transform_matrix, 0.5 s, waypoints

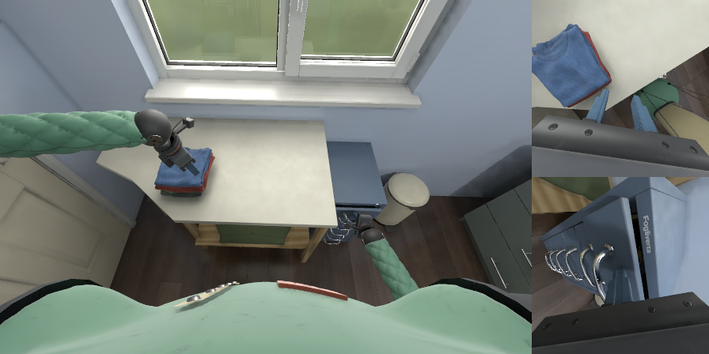R 576 -445 577, 79 -2 -62, 62 -2 79, 0. L 554 243 1027, 12 -16 -98, -73 -68 2, 40. Base. Head 0 57. Camera 128 2 1638, 54 0 -84, 0 -100 0
right matrix: 0.029 0.618 0.786 0.576 1.000 -0.021 -0.020 -0.445 0.004 0.786 -0.618 0.577; gripper: 0.000
left matrix: 0.669 -0.733 0.123 0.554 -0.715 -0.680 -0.163 0.243 0.203 0.022 -0.979 1.027; gripper: 0.040
base: 0.000 0.000 0.000
head: -0.002 1.001

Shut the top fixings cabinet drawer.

right matrix: 0.030 0.616 0.787 0.587 1.000 -0.021 -0.021 -0.447 0.003 0.787 -0.617 0.576
left matrix: 0.669 -0.733 0.123 0.553 -0.715 -0.680 -0.164 0.243 0.204 0.022 -0.979 1.027
head: 0.000 1.000
